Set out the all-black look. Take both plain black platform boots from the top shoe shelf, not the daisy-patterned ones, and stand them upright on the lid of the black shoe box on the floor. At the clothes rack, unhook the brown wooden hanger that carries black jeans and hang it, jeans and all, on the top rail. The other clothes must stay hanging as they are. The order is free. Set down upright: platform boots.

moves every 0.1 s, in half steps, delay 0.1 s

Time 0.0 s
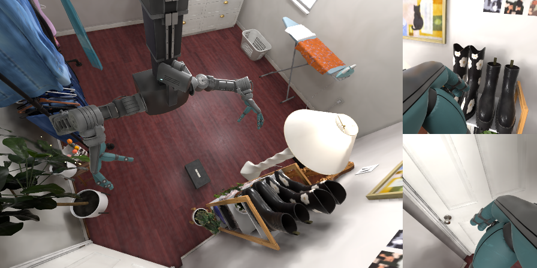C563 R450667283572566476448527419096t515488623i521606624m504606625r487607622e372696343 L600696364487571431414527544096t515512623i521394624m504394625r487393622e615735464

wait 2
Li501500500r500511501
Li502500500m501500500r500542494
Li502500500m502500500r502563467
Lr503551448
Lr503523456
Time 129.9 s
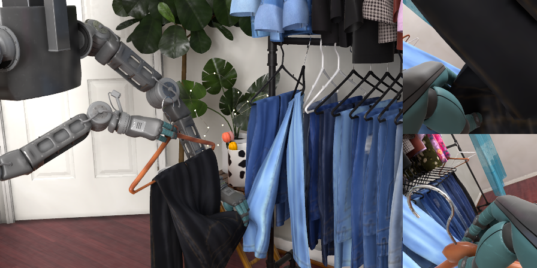C514 R473593637559545567577495436013t514531625i522560626m505558625r490543556e354602570 L532692691544589486449538577001t522457621i523432624m507450626r490457556e460580731

L487516494502500501500e495510488
Rt506532487 L487516494502500501500
L489512495501502498500
L491512496
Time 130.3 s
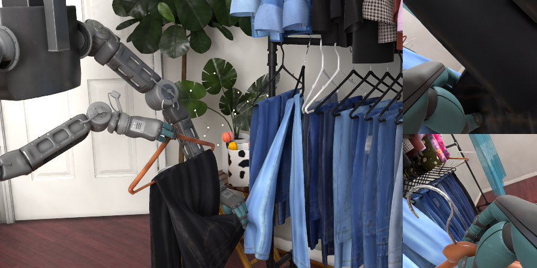C514 R473593636559545567577495436013t514531625i522560626m505558625r490543556e354602570 L531694690544589487450536579001t522457621i523432624m507450626r490457556e459581730

L489514495502500501500
L487514494502500501500
L485514494502502501500
L489514495
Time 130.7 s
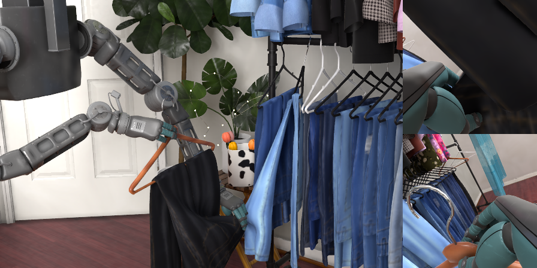C514 R473593636559545567577495436013t514531625i522560626m505558625r490543556e354602570 L530695690545588488451536580001t522457621i523432624m507451626r490457556e458582729

L493510496502502501500
hold
L497504497
hold
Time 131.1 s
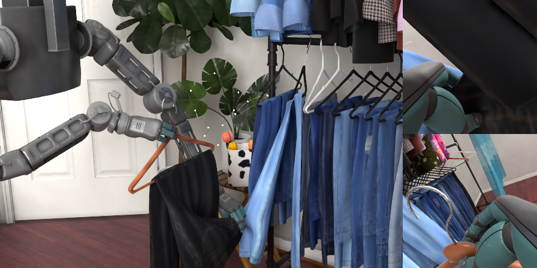C514 R473593636559545567577495436013t514531625i522560626m505558625r490543556e354602570 L529696689545589488452535581001t522457621i523432624m507450626r490457556e457583727

hold
hold
hold
hold
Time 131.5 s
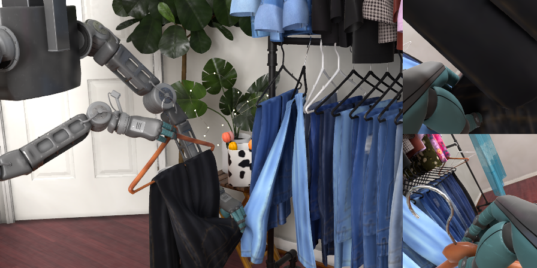C514 R473593636559545567577495436013t514531625i522560626m505558625r490543556e354602570 L529697689545589488452535581001t522457621i523432624m507450626r490457556e457584727

hold
hold
hold
hold
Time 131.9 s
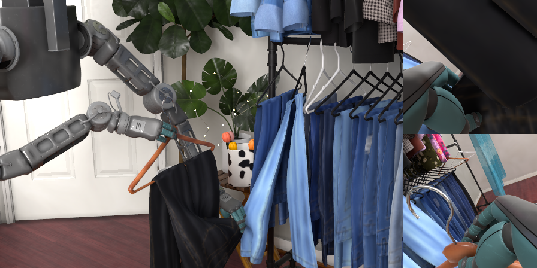C514 R473593636559545567577495436013t514531625i522560626m505558625r490543556e354602570 L529697689545589488452535581001t522457621i523432624m507450626r490457556e457584727

hold
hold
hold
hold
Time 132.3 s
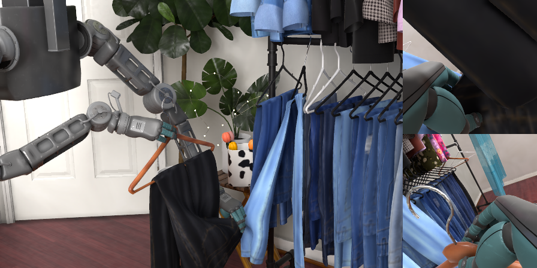C514 R473593636559545567577495436013t514531625i522560626m505558625r490543556e354602570 L529697689545589488452535581001t522457621i523432624m507450626r490457556e457584727

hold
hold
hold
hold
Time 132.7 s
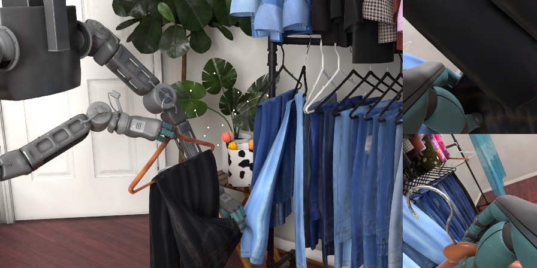C514 R473593636559545567577495436013t514531625i522560626m505558625r490543556e354602570 L529697689545589488452535581001t522457621i523432624m507450626r490457556e457584727

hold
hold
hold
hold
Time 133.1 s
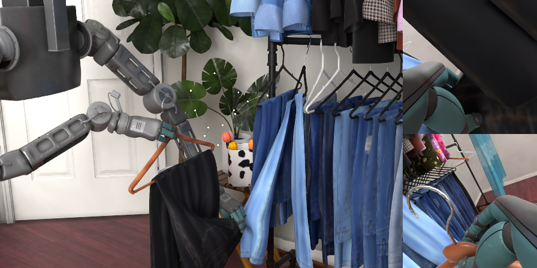C514 R473593636559545567577495436013t514531625i522560626m505558625r490543556e354602570 L529697689545589488452535581001t522457621i523432624m507450626r490457556e457584727

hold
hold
Rt505531487
hold
